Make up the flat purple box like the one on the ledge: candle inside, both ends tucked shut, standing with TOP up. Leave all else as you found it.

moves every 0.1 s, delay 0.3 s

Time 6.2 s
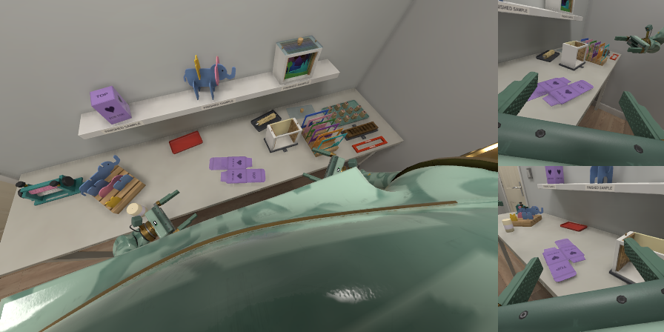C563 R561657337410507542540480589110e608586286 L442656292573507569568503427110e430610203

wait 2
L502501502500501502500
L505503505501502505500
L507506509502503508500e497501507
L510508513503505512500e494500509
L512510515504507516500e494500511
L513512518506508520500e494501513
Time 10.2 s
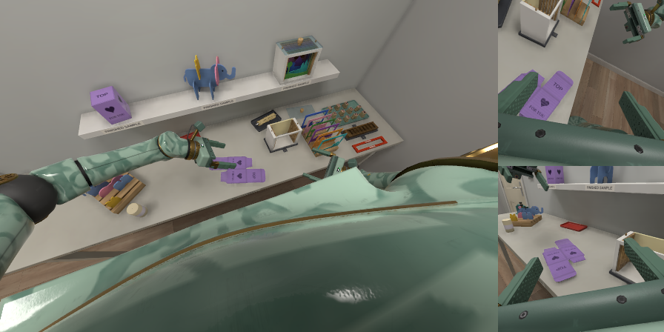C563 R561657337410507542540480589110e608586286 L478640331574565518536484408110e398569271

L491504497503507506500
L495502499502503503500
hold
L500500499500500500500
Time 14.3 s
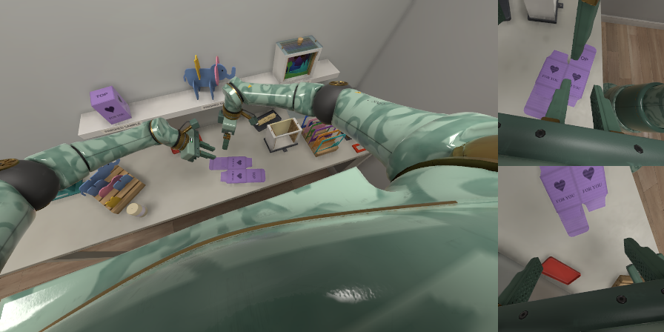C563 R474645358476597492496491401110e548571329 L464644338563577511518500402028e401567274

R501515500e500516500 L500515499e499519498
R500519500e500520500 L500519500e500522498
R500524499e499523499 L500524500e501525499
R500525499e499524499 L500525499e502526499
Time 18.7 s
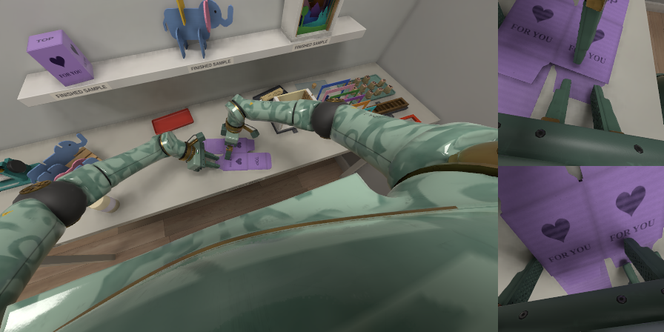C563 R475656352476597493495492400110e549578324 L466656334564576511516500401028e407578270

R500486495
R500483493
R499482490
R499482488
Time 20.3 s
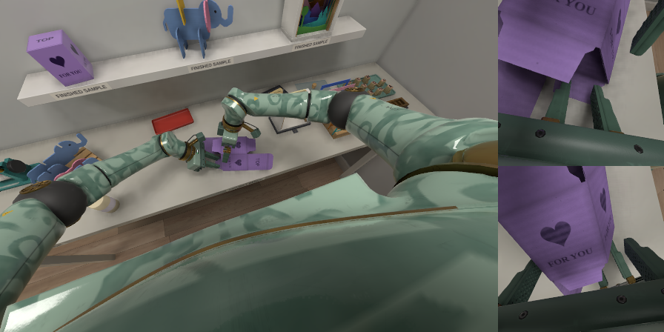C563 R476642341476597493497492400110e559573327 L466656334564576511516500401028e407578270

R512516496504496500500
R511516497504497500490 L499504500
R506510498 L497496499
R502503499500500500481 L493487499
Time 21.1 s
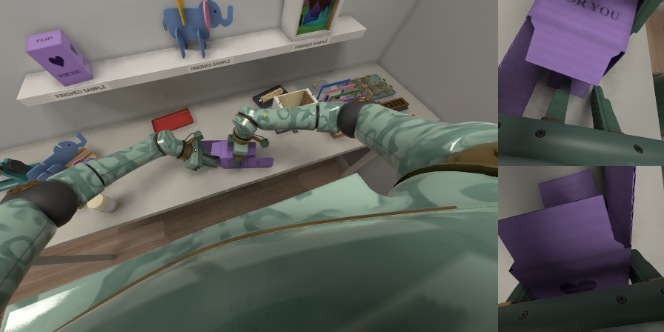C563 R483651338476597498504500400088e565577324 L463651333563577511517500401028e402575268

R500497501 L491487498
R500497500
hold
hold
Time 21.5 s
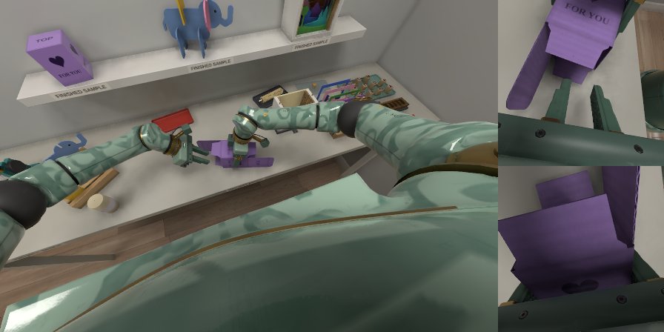C563 R483651339476597498505500400084e565577324 L458643332563577511517500401028e395570266

hold
L492488499499499499500
R500498499 L485475498497496499500
R500488499 L482470498492488498500
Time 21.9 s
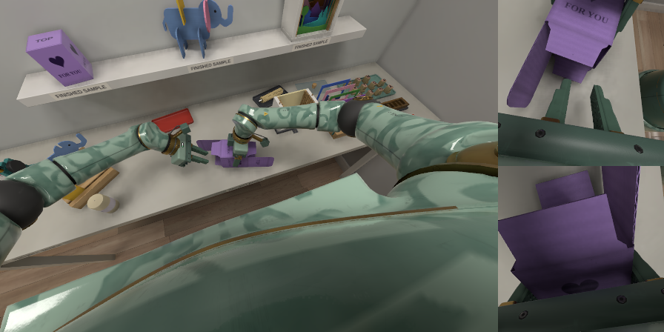C563 R483650339476597499504500400084e565576324 L458643332563577511517500401028e395570266

R499476500 L484471499487482496500
R498466503 L486471501484479495500
R496462505500499501500 L488472502484479496530
R493467506498497507500 L491479501488483497500
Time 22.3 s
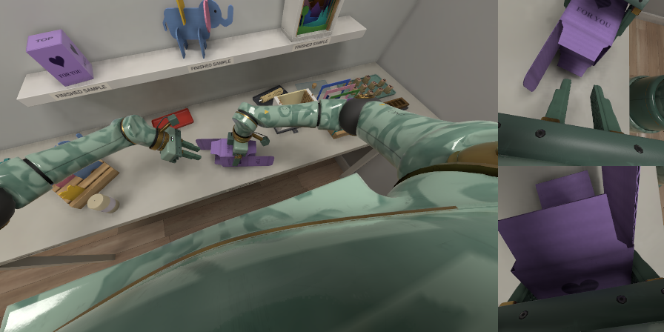C563 R483645339476597499504500400084e566574326 L451631332564576513532489406028e388563263

R491475506496494513500 L495486501492488497540
R490480506495492516500 L497488501494491498538
R490482508496493517500 L496488502494492498515
R489483508496493517500 L495484502491488497500
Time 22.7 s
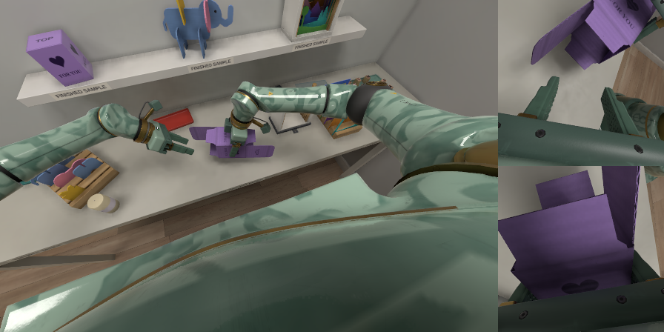C563 R480631341467594494509497400084e569570328 L447622333564575515554470421085e384558260

R488484509497493517500 L494478503488484496500
R487485510497494517500 L494473504486480494500
R487487511497494518500 L494470506484478493500
R487487512498494518500 L494468507482477493500
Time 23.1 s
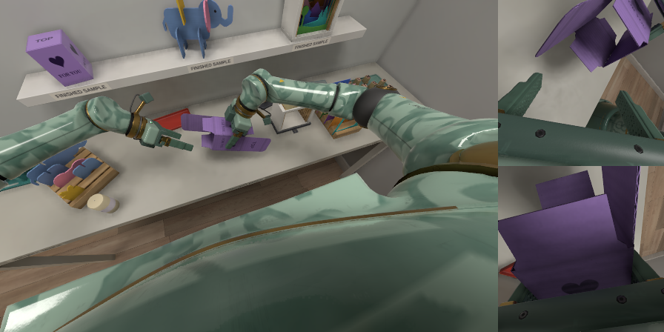C563 R475624345446582484521495402084e572571326 L444615334564575517566458437100e381555259

R487488512498494517500 L496468508482477493500
R487489512498494517500 L499469509483477493500
R488490511499495517500 L502470511483477493500
R493494507500498511500 L509476514483478492500
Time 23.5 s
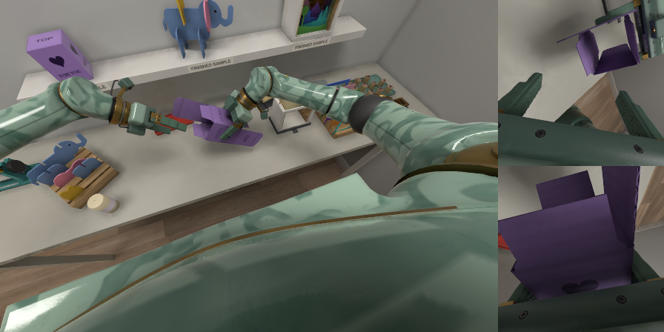C563 R469618350428565474531497405084e570575324 L442601337565573521576439476100e379548258

L516484516484480492500
R500500500500500500500 L521497515489486495500
L521508513494492498500
L514509507
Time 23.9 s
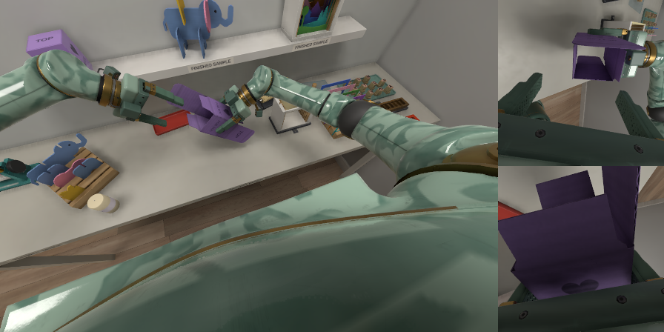C563 R466615353420552470535501406084e566578323 L445591343566571525569430517100e381544262

hold
hold
hold
hold
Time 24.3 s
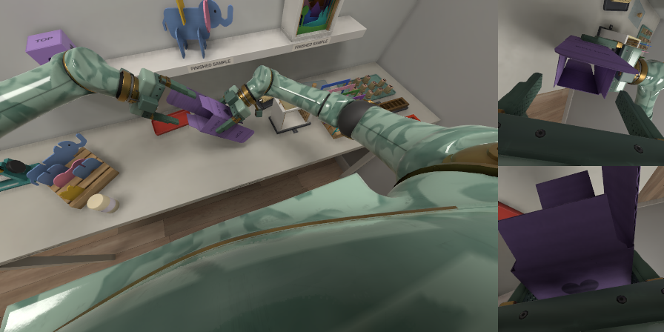C563 R466616353420552470536501407084e565578323 L451594346565571526566430526100e385545266

L500500500500500499500
L504503502500501500500
L511508506501502500500
L516512508501502500496
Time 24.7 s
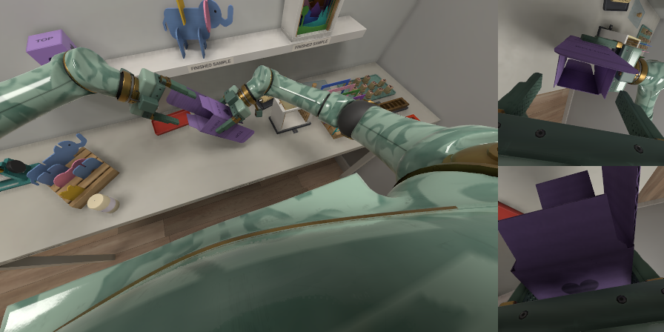C563 R466616353420552470536501407084e566578323 L451594346566571526566429525100e385545266

L515513507
L511511504500500501460
L507507502500500500460
L504504501500500500490
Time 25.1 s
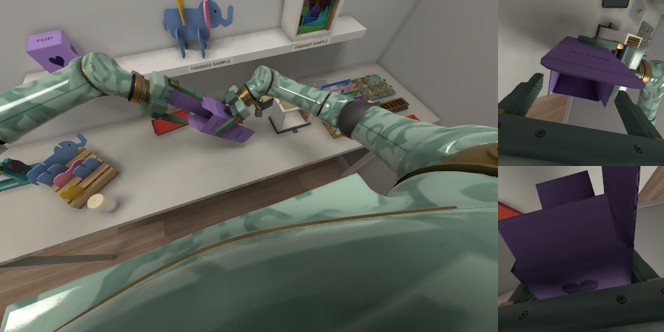C563 R466616353420552470536501407084e565578323 L457598349566571525567429523096e389548270

L503503500500500500490
L505504501500500500475
L506506502
L508508502
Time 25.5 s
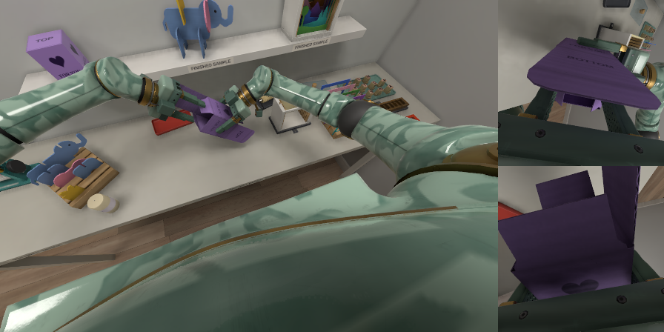C563 R466616353420552470536501407084e566578323 L459601350566571524567429523050e391550272

L509510502
L508509502
L506506502
hold
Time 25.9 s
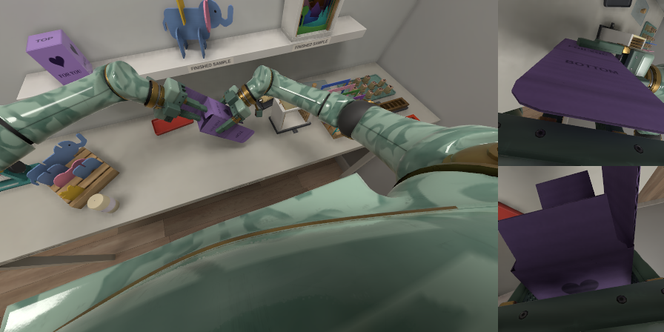C563 R466616353420552470536501407084e566578323 L462604351566571525567429523032e394552274

hold
L496494497
L488486492e487487493
L483480490504504502503e483485490
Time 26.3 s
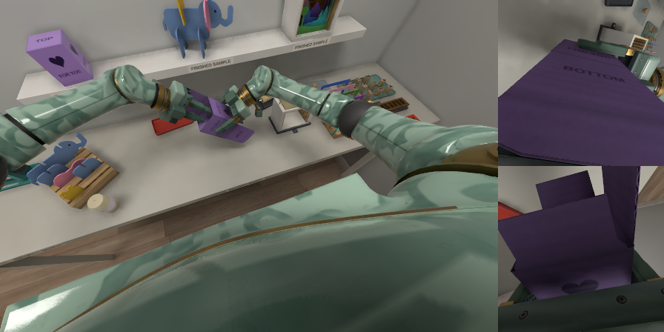C563 R466616353420552470536501407084e566578323 L463606352566571524567429523032e395553274

L483480491512512505500e484488488
L485482492519519508500
L487483493524524510500
L488485493526527510504
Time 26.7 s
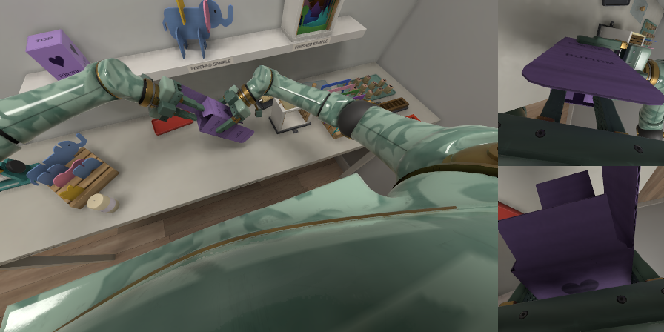C563 R466615353420552470536501407084e566578323 L457599349566571525571430512035e389547271

L488485494526528510500
L487484494526527511503
L488484494527527511500
L488485494527527511503
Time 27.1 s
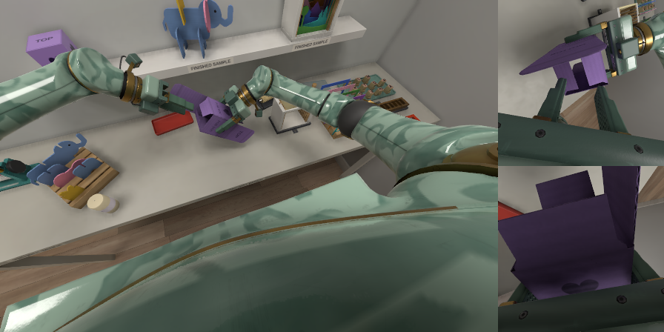C563 R466615353420552470536501407084e566578323 L451592346565571527575447460039e384545266

L488485494527528511500
L488486500524524510500
L487490511519518508500
L488495523514510506500
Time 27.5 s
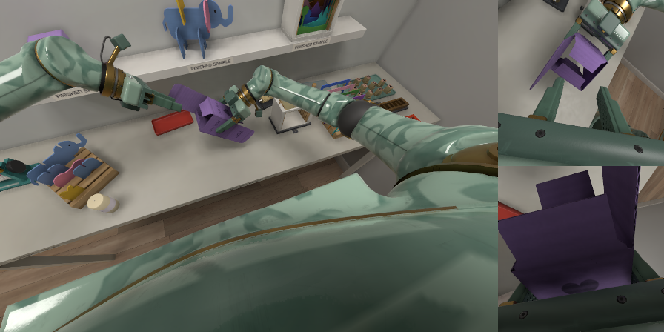C563 R466615353420552470536501407084e566578323 L446585343564571529555485418045e380542261

L493502531508503503500
L502510526504498501500
L514516511
L520517495501498501500
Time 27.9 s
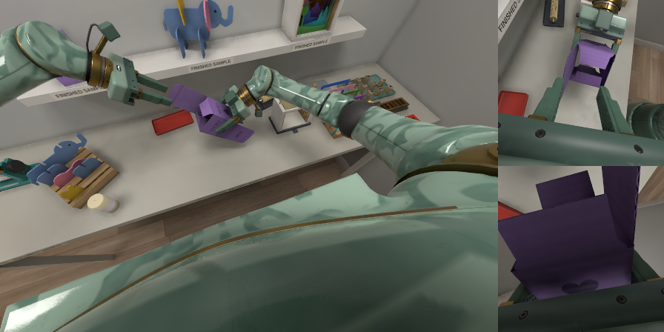C563 R466616353420552470536501407084e566578323 L441583352563570533540508409045e383542265

L520514484
L519512478499500500500
L520511477498502499500
L520511479498503499500
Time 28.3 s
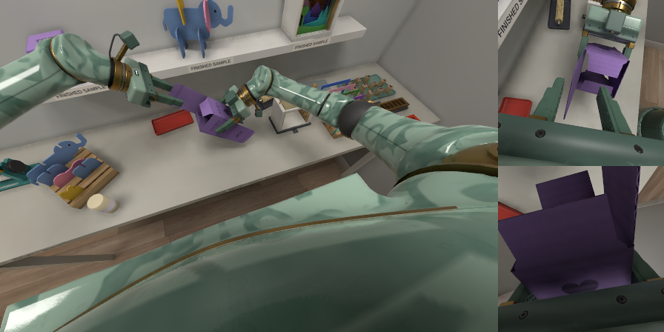C563 R466615353420552470536501407084e565578323 L448590352561571536542510410045e384546266

L521514481497504499500
L523516485496504498500
L523518491495504498500
L517514495496504499500
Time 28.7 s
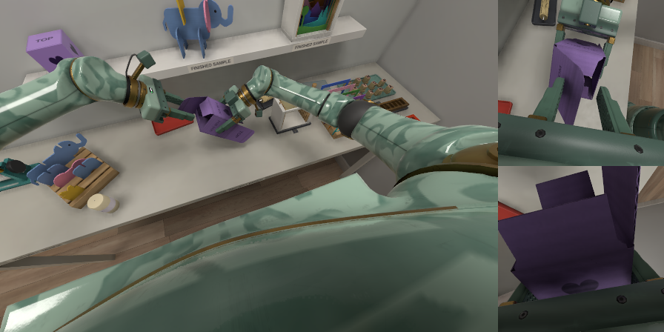C563 R466616353420552470536501407084e566578323 L457596343563571531538506408045e384548265

L508507498
L502501499
hold
hold
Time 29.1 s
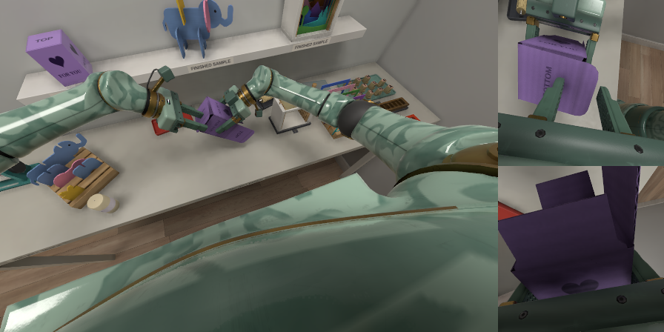C563 R466616353420552470536501407084e565578323 L464601341566571524534501406045e387552267

hold
L500501502500499500500
L500503504501498501500
L500503506503496502500
L499502506506494502500
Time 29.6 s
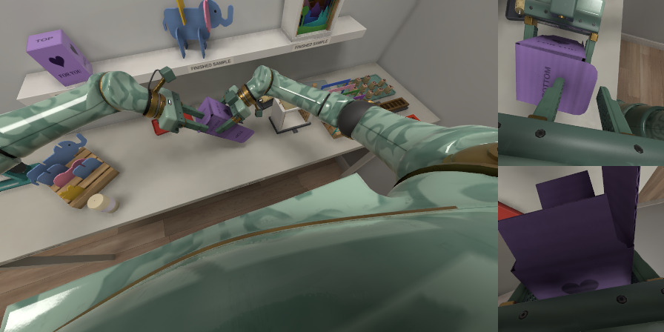C563 R466616353420552470536501407084e566578323 L464601341566571525534501406045e387552268

L499501505508492503500
L499501503510490504500e494492496
L500500503510489504500
L499500503509490503500
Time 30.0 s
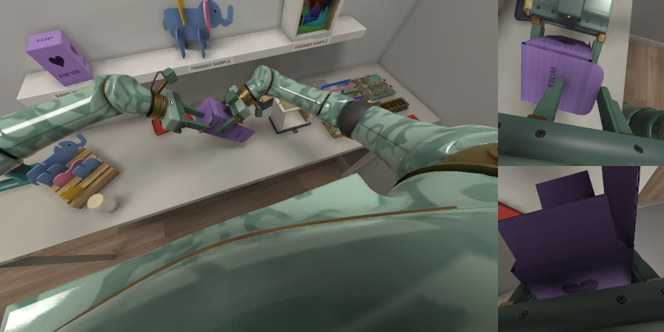C563 R466616353420552471535501406084e565578323 L464603343562571533540507409046e387552267

L497498504507493502500
R500499498 L495497505504496501500
L494496504500500500500
L494496503497503500500
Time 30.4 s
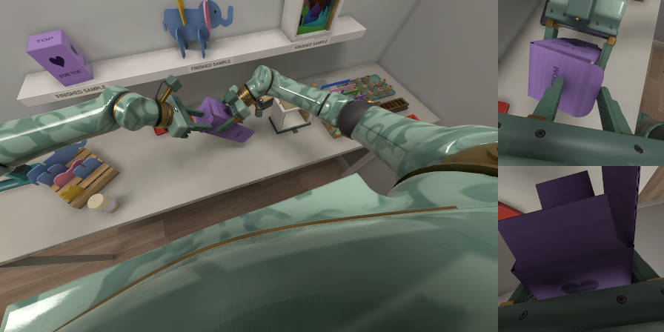C563 R466616353420552471535501406084e565578323 L464603344553568551552522417045e385551265

L495496503496504499500
L496497504496505498500e502492505
L498498504496504499500
L499499504497504499500
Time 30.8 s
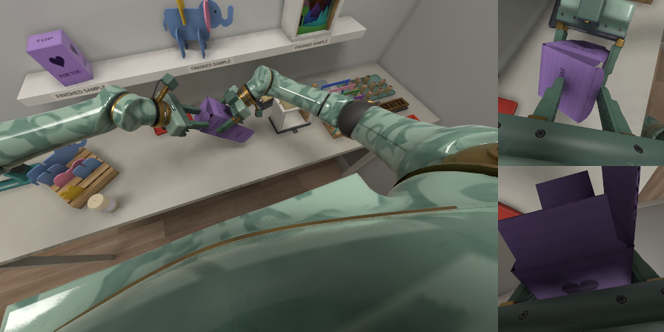C563 R466616353420552470535501406084e566578323 L461601346553568550551521417045e385548266

L501501502496504499500
L502502501495504499500
L503503500495505498500
L503503499495506498500
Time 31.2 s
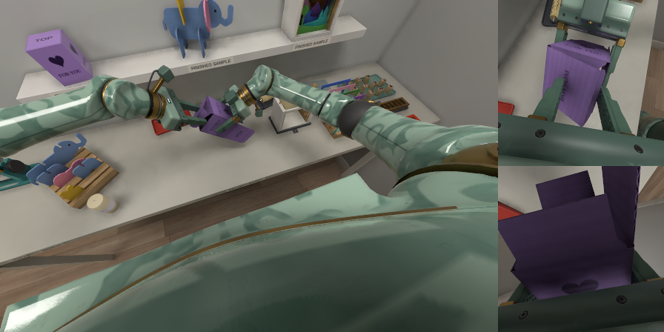C563 R466615353420552470535501406084e566578323 L460601348558570543546515413045e386547268

L503502498494506498500
L503501497494506498500
L504502496495506498500
L505503495495505498500
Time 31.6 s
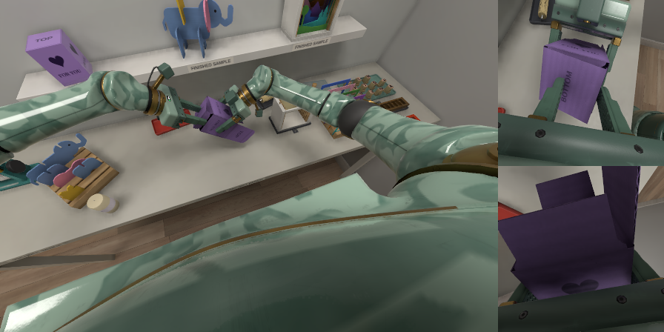C563 R466615353420552470535501406084e566578323 L461601348562571533540507408045e389549270

L506502492496504499500
L507502489497503499500
L508502488
L507502488
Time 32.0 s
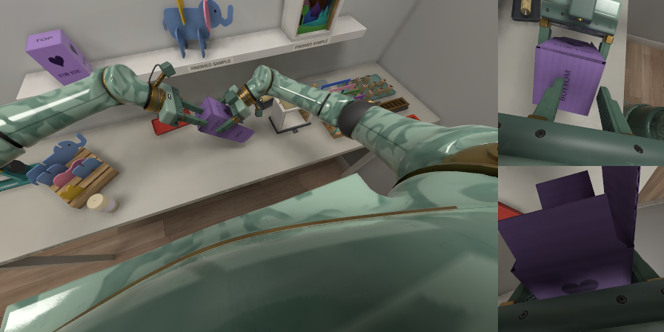C563 R466615353420552470536501407084e566578323 L463602346567571522533499405046e391550271

L505502491499501500500
L503501495
L499497496500500501500
L494493496502499501500
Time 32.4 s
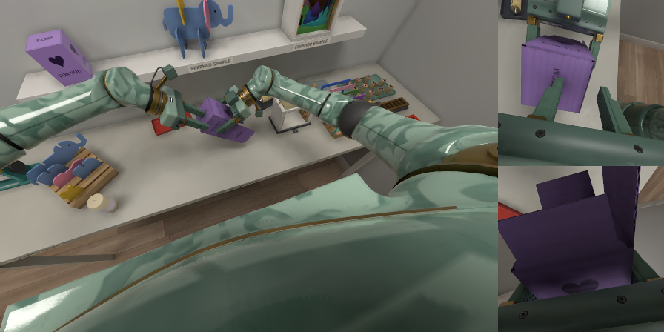C563 R466616353420552470536502407084e566578323 L465603342567571520531497405046e390550270

L490489497503497501500
L490489498503497501500
L493493499
hold
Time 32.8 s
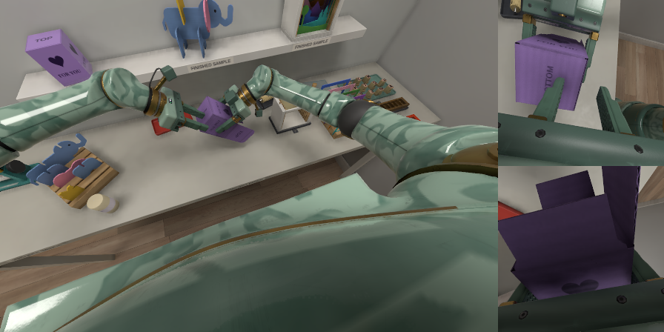C563 R466615353420552470536501407084e566578323 L463601341566571523533499406045e387548268

hold
hold
hold
hold
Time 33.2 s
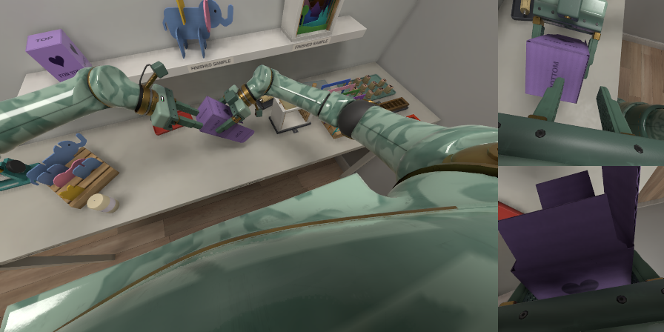C563 R466615353420552470536501407084e566578323 L461598341565571525535502406045e385547267

L500499499
hold
L500499499
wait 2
L491489496
R501500499502498500500 L480481491500500501500
R502500494515490501500 L467491483498500505500
R504501490529482502500 L458505476497500509500
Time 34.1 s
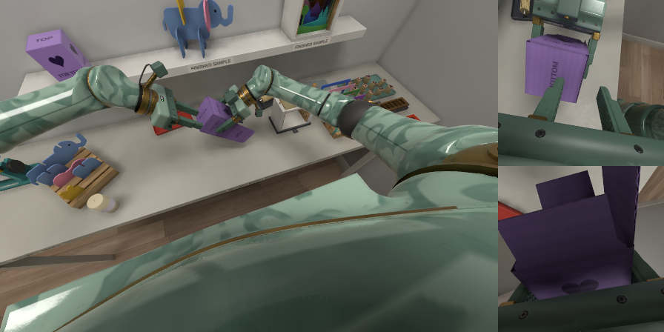C563 R466615353420552470536501407084e566578323 L460598340565571525535501406045e384546266

R505502489534477502500 L455512473496500510500e482485476
R505502489534475502500 L455513473495500511512e484486476
R505501490533474502500 L455514474495500511500e486491476
R505502489532473502500 L456514475496500511521e488492478
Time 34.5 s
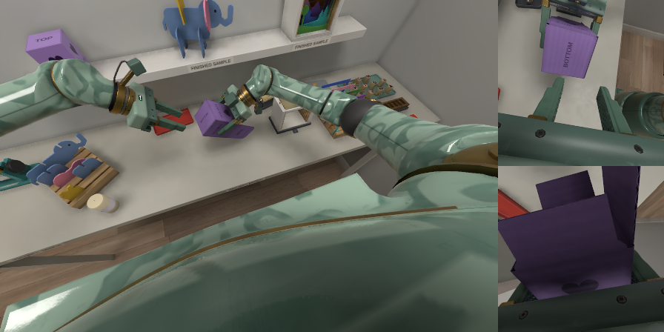C563 R467616350424558472552528419084e568576324 L445596333559577524535502406045e376540256

R505502489531471501500 L458513476496500510500
R505502489530470500500 L459513476495500510500
R504502490529470500500 L457514475495500511500
R503503491529469501500 L455516474496500512500
